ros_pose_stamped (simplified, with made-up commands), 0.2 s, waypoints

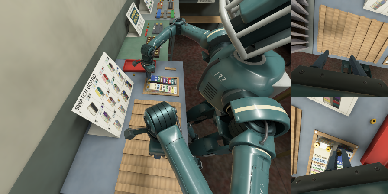R 428 -230 867, 0 0 -100, 55 -83 0, 14. L 329 290 1031, -1 0 -100, -1 -100 0, 66. Base. Camera 331 442 1515, 12 -60 -79, -99 -12 -5
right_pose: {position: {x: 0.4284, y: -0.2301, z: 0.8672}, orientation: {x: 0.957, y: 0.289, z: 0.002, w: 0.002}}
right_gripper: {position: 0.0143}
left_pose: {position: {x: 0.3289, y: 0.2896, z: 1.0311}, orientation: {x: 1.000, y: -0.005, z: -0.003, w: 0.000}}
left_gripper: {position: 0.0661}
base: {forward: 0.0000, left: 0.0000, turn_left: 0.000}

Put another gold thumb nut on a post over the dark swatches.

right_pose: {position: {x: 0.4238, y: -0.2322, z: 0.8652}, orientation: {x: 0.957, y: 0.289, z: 0.002, w: 0.002}}
right_gripper: {position: 0.0000}
left_pose: {position: {x: 0.3290, y: 0.2897, z: 1.0311}, orientation: {x: 1.000, y: -0.005, z: -0.003, w: 0.000}}
base: {forward: 0.0000, left: -0.0001, turn_left: 0.000}
